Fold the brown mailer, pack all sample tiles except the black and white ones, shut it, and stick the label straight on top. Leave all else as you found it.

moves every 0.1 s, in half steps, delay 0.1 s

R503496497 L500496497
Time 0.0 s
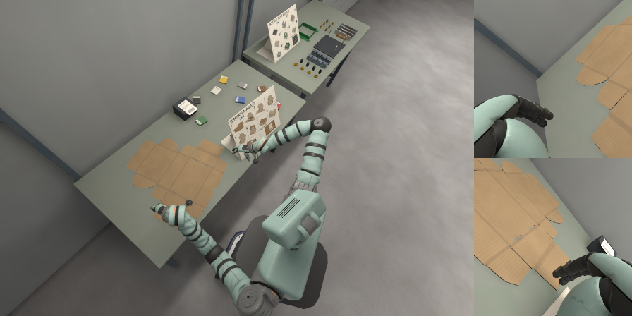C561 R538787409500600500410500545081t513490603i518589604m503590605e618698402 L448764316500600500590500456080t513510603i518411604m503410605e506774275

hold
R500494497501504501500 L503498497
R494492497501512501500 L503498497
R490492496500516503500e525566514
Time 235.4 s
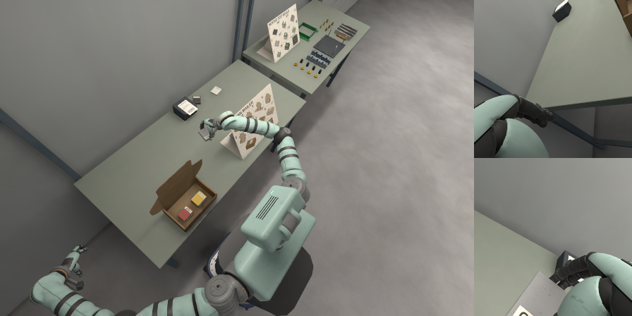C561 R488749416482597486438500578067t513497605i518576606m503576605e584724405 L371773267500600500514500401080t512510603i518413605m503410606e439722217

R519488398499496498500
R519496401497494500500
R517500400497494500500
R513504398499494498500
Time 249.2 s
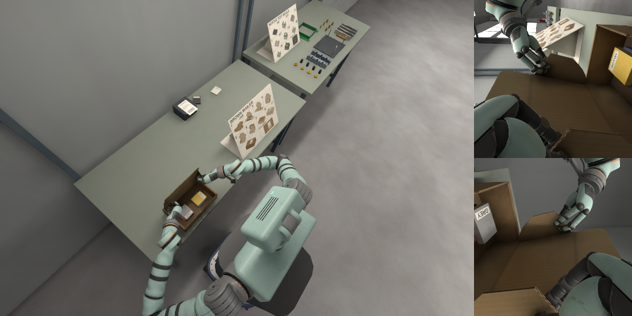C561 R485771363439570537430475433000t512524604i516535603m504539604e592766388 L454771325450570551449524418000t510474606i518464603m503459604e454760213

R527528473 L529528479
R529534475500500500500 L531534478500500500500i499509496m500501499
R528538478 L529538479
R525538480 L525538483i501510495
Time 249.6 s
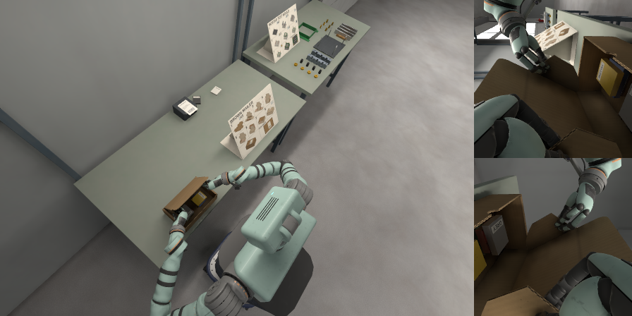C561 R491778358439570538430475433000t511525604i516536603m504538604e599771382 L460778320450569552449525417000t509473606i517463604m504460604e460765207

R514524486t503510498i500493497 L515524490
hold
R502502499 L503502500
Rt503511497i498494497
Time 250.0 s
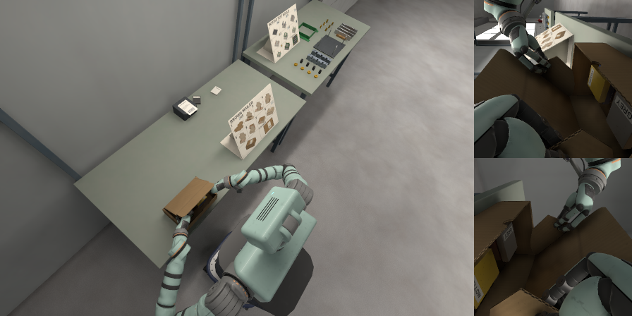C561 R492781356439570538430475433000t511524604i519534603m504538603e601773380 L462782318450569552449525418000t509473606i517462604m504460604e463767206

Rt503512497i498496498
Lt504488497i500508496
Ri499495497 L503500500t501496499i500503499
L504498499t500501500i500499500m500499500
Lt500501500i501499500m500498500
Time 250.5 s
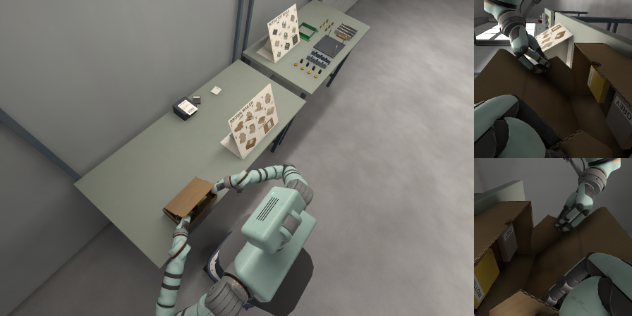C561 R493781357439570538430475433000t511524604i517535603m504538603e601773380 L462782318450569552449525418000t509474606i516462604m504460604e463767206

L505496496t501501500i500495501m500497500
L514486489492500493500t501500499i500494501m500497500
L524476481487500487500t502502499i500489501m500493501
L525472477488500484500t504505498i500484501m500487501
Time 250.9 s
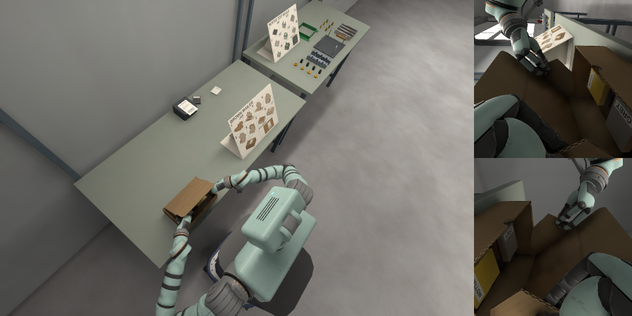C561 R493781357439570538430475433000t511525604i516536603m504538603e601773380 L464780317452573549450523417006t508478606i516461604m504457603e461765206

L523472477489502483500t505509498i501481501m500485501
L504478469495506478500t503513499i501478501m500483501
L483482460505512471500t501509500i501483500m500485501
L474480457508514468500t500504500
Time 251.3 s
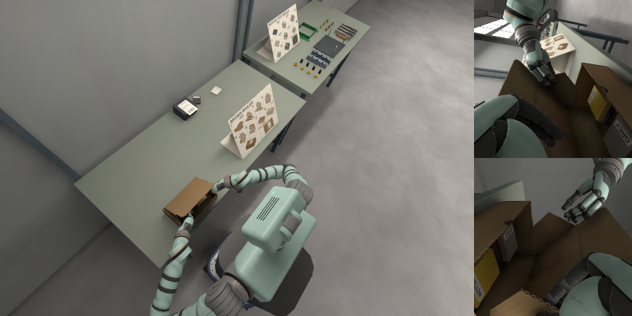C561 R493781357439570537430475433000t511525604i516536603m504538604e601773380 L467775311466582547451527417037t513488604i517438606m504439605e456753199

Rt505511497i500493497 L472480458509514470500
L473480465511512469500e495414461
L472480474511508469500e509466475
L478478482511510469500e516514485
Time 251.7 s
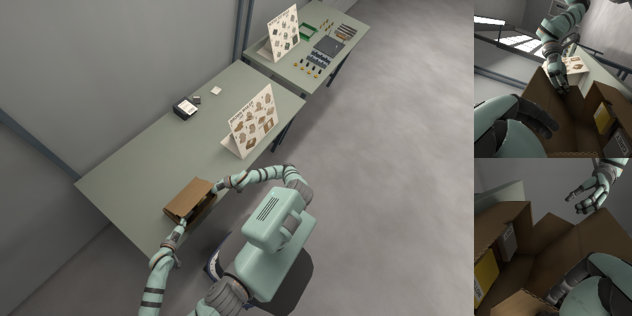C561 R493781357439570538430475433000t512525604i518535603m504538604e601773380 L462771303491583554452544424046t513490604i517431605m504432605e456736189

L484478487511512469500e519544495
L490478490512514470500
L489476493512514470500
L490476497509512470500
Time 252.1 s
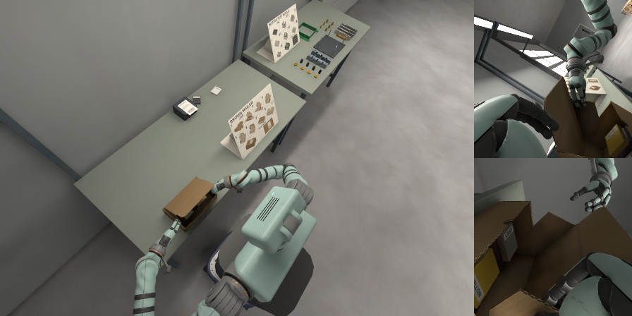C561 R493781357439570538430475433000t512524604i519535603m504538604e601773380 L460766300516578561457561433046t513490604i517431605m504432605e459745190

L493478501509512470500e507550525
L494478505511512469500e508558532
L493476508511512469500e504554538
L493476513509512470500e502548544
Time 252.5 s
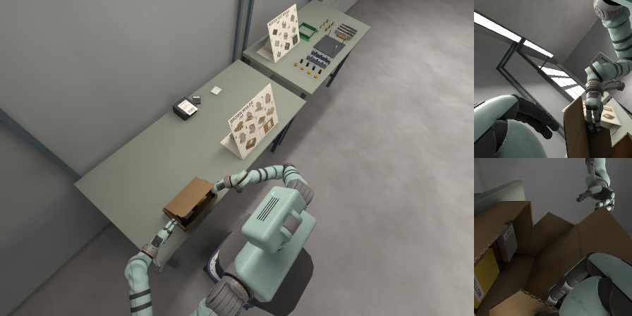C561 R493781357439570538430475433000t512524604i519535603m504538604e601773380 L458761301539566564468575442046t513490604i517431605m504432605e460756196

L495476519509512470500e503546552
L496478521509514470500e505550557
Rt505511497i497493496 L496480521509512473500e512554560
L497486512505506483500e511536540
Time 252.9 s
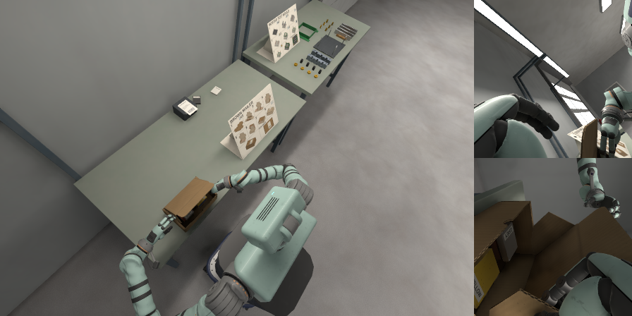C561 R493782357439570538430475433000t512524604i518535603m504538603e601773380 L457756305560550563481585450046t513490604i517431605m504432605e462767208

hold
L503496498502500499500
hold
L506500501
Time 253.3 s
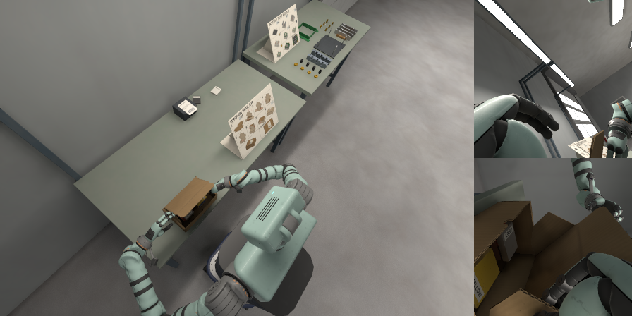C561 R493781357439570538430475433000t512524604i518535603m504538603e601773380 L457755306563546563485587452046t513490604i517431605m504432605e463769210

L530512515e520526515
L554524529e540550532
L554522536e540548537
L541512536e523530533
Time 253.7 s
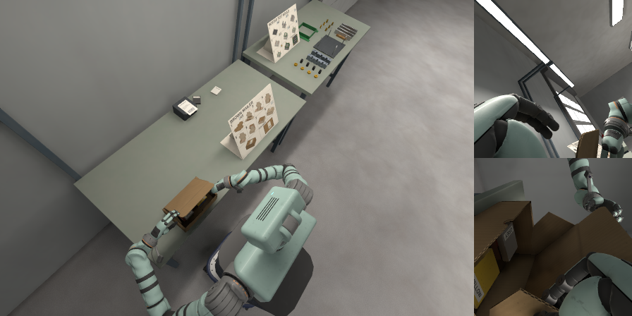C561 R493781357439570538430475433000t513524604i518535603m504538603e601773380 L465759311563545563485587452046t513490604i517431605m504432605e469777215

L522504521e508512519
Le502502506
Rt506512497i498492496
L500498497
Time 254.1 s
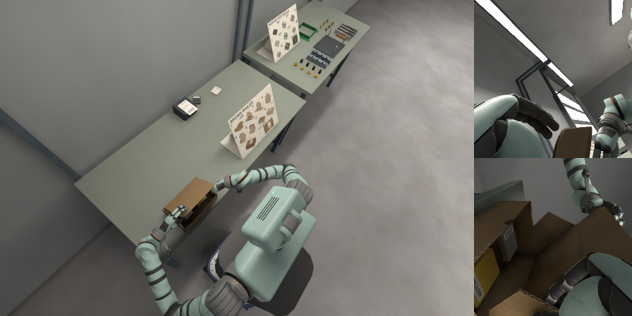C561 R493781357439570538430475433000t513525604i518535603m504538604e601773380 L469760315563546563485587452046t513490604i517431605m504432605e470779218

hold
hold
Rt505511497i499493497
L500498497
hold
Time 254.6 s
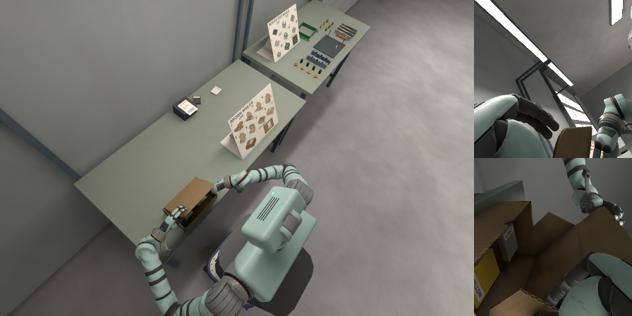C561 R493781357439570538430475433000t513524604i517535603m504538603e601773380 L469760315563546563485587452046t513490604i517431605m504432605e470779218

hold
Lt500496500i500503500m500503500
Lt500494500i500505500m500505500
Lm500505500
Lt500496500i500505500m500505500
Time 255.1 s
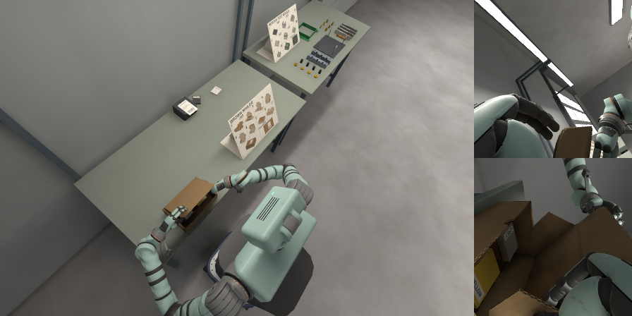C561 R493781357439570538430475433000t513524604i518534603m504538603e601773380 L469760315563546563485587452039t513487604i517435605m504435605e470779218

Lt500496500i500505500m500505500
Li500505500m500505500
Lt500497500i500504500m500505500
Lt500497500i500504500m500505500
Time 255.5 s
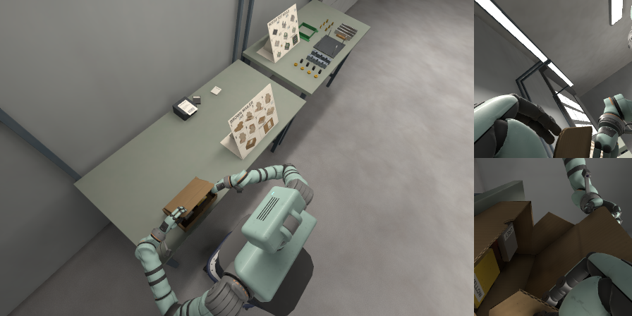C561 R493781357439570538430475433000t513524604i518534603m504538603e601773380 L469760315563546563485587452029t513483604i517440605m504441605e470779218

Lt500497500i500504500m500505500
Rt506512497i498493496 Lt500497500i500504500m500505500
Lt500497500i500504500m500505500
Lt500496500i501504500m500505500
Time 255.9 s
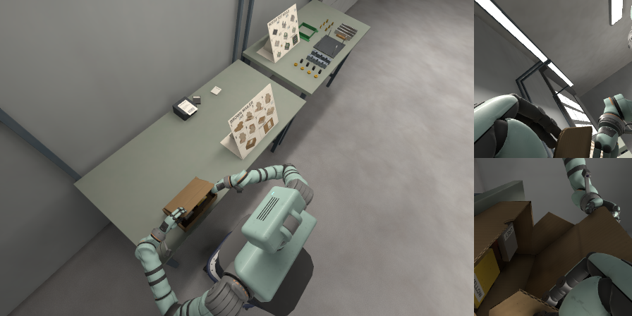C561 R493782357439570538430475433000t513524604i518535603m504538603e601773380 L469760315563546563485587452020t513479604i517445605m504447605e470779218

Li501504500m500505500
Lt500496500i500505500m500505500
Ri499493497 Lt500496500i500505500m500505500
Lt500496500i500505500m500506500
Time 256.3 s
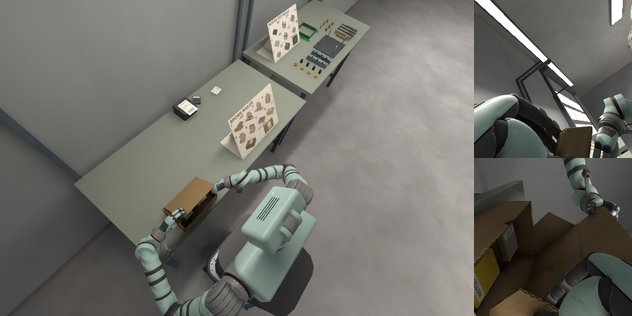C561 R493782357439570538430475433000t513525604i517535603m504538603e601773380 L469760315563546563485587452011t513475604i518450605m504453606e470779218

Lt499498501i500500499
Rt505511497i498492496 Lt500493498i499505498m500502498
Lt501485495i499510496m500503497
Lt501482493i499512496m500503497
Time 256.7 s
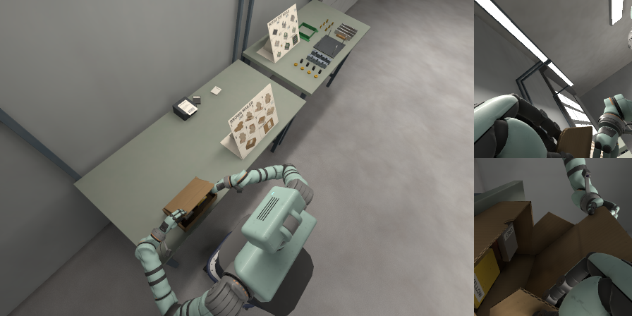C561 R493781357439570538430475433000t513525604i518535603m504538604e601773380 L469760315563546563485587452004t514472604i517452605m504459604e471779218

Lt501487495i500510496m500501499
Lt500486494i500512495m500501499
Lt500485494i499513494
Lt500483493i499513494m500501499
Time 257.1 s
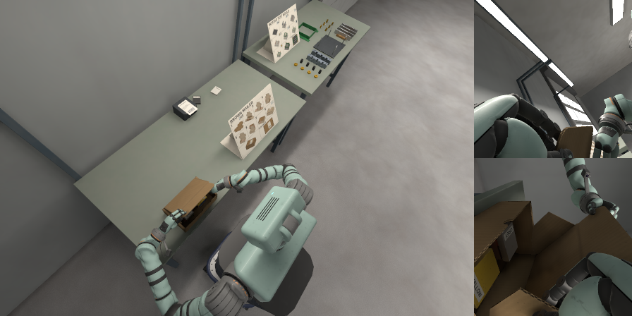C561 R493781357439570538430475433000t513525604i518535603m504538604e601773380 L469760315563545563486587452002t514471603i517453605m504460602e471779218

hold
Lt500482494i500514495m500502500
hold
L503494498
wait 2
Rt503509498i498494497
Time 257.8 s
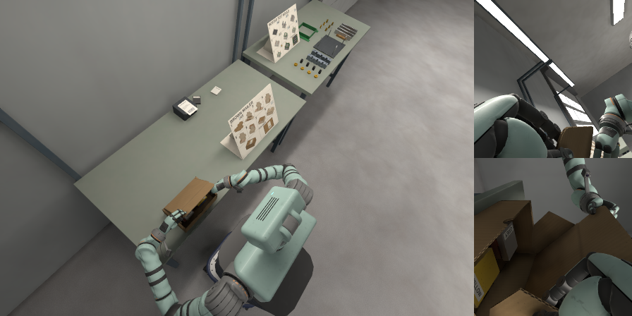C561 R492781357439570538430475433000t513525604i518535603m504538604e601773380 L469760315563545563486587452001t515471604i518453605m504462602e471779217

R502500496t501503499i499498499 Lt498482493
Rt500499500i500501500m500501500
R506498495t501499500m500502500
R516488488495500494500t501499500i501503501m500503500
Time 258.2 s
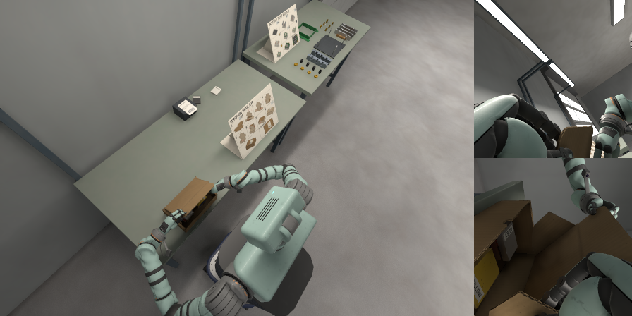C561 R493781356439570538430476432003t512521605i517534602m504539603e601773380 L469760315563545563486587452001t515471604i518453605m504462602e471779217

R524476481489500486500t502500499i501505502m500503500
R528470478488500484500t501497500i501510503m500508501
R530472484489500483500t501492499i502521503m500515501e492482519
R539482520492502483500t500487500i501527502m500517501 Lt497483493m500502499
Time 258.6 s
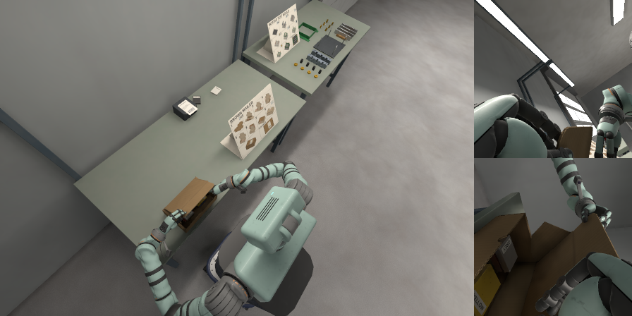C561 R499776352448579531428478435015t513518604i518542605m504547604e600769384 L469760315563545563486587453001t515471604i518453605m504462602e471779217

R549494558496504485500t500485500i500527500m500518501
R554500572499506486500t500483500i499524499m500518501
R552498569500506487500t500484500i499521500m500521501
R531498542501504492500t500486498i499518500m500521500
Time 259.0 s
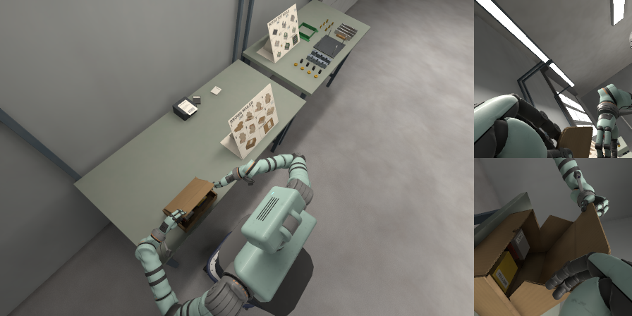C561 R510776366458585532423485438062t513498605i518573606m504571606e613754391 L469760315563545563486587452001t515471604i518453605m503462602e471779217

R510498513t500491499 L502496499
Rt500497499i500505499
Rt500500501 Lt496483493
R498496501500502497500t500503501i500501500
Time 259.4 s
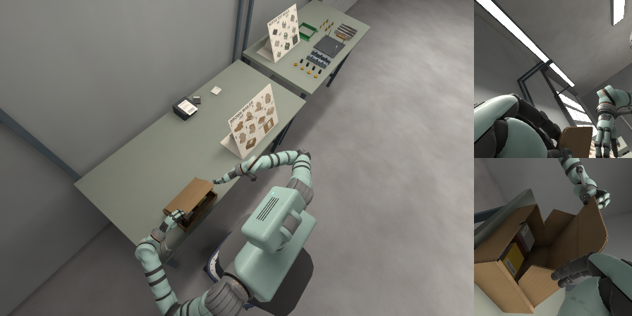C561 R511776368459585532423486438081t513490603i518584605m504585605e614752391 L469760315563545563486587452001t515471604i518453605m503462602e471779217

R477494516499508486500t500503501e454500519
R455494530497512474500e414490533
R446492538499514470500e402476537
R444490539499514470500e401470530
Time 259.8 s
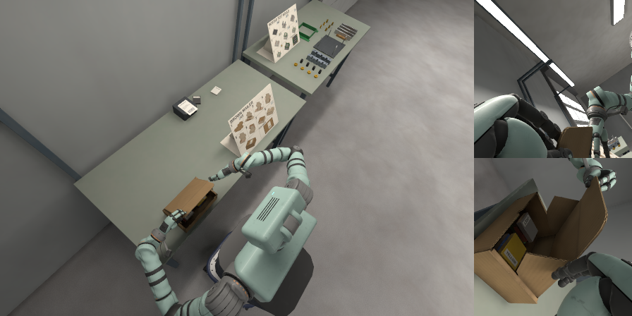C561 R503776374477591534417499445080t513493604i518586605m504585605e599750397 L469760315563545563486587452001t515471604i518453605m503462602e471779217

R445490536498514468500e399470521
R444492529498516468500
R440498512499516470500 Lt495483493m501503498
R434504494499514470500
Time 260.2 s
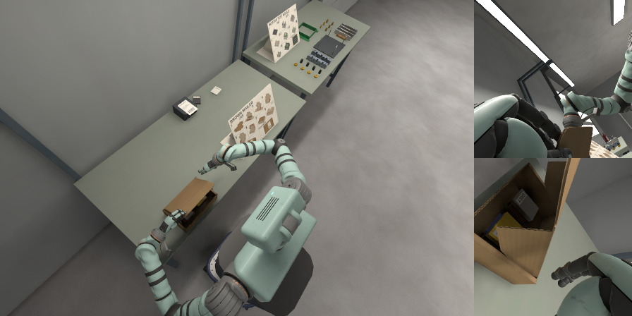C561 R491776380504594534413519455080t513493604i518586605m504585605e576743400 L469760315563545563486587452001t515471604i518453605m504461602e471779217

R426510471499514470500
R422514452499514470500
R421518445499514470500
R421522445499514473500
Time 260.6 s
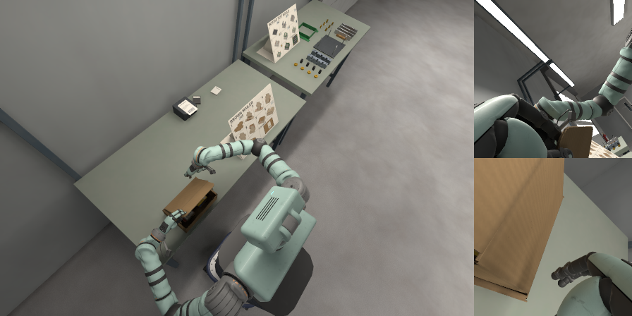C561 R474779372531590531416541464080t513493604i518586605m504585605e548738392 L468760315563545563486587452001t515471604i518453605m505461603e471779217

R423524441499512476500
R426526436499510480500 Lt494484494i499513494
R437532430500506490500
R450536427500502497500
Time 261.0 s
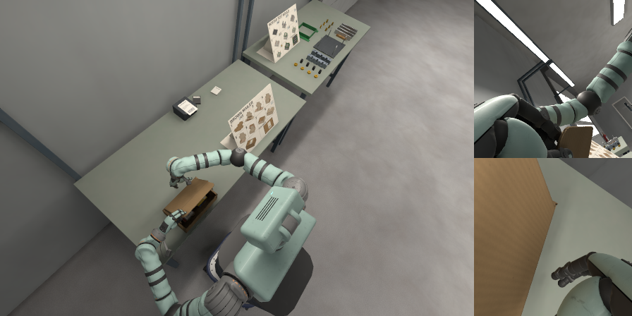C561 R458785358548584527422554470080t513493604i518586605m504585605e526735372 L468760315563545563486587453002t515471604i518453605m505461603e471779217

R469536435
R486532447
R498520471
R503506490
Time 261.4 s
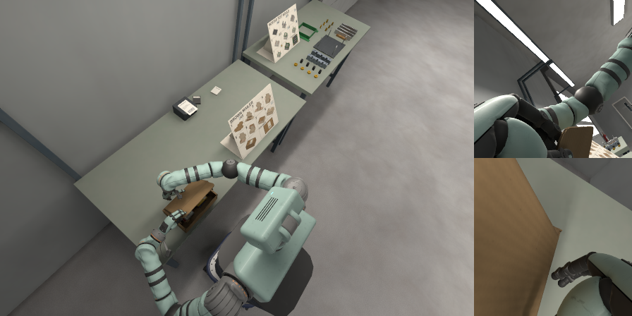C561 R453792347548583527422555470080t513493604i518586605m504585605e520737362 L468760315563545563486587452002t514471604i518453605m505461603e471779217

hold
hold
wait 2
R504496502
hold
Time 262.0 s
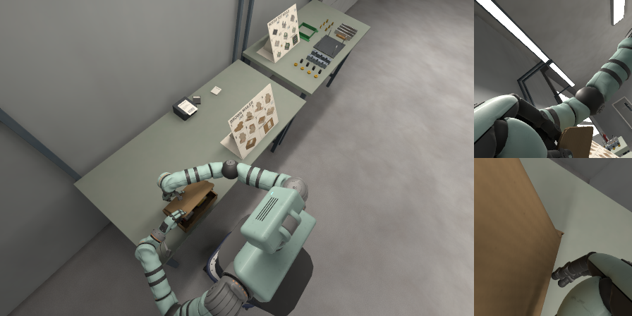C561 R453793347547584527421554470080t513493604i518586605m504585605e521738362 L468760315563545563486587452002t514471604i518453605m505461603e471779217

R506496501
hold
Lt493483493m499505497
hold
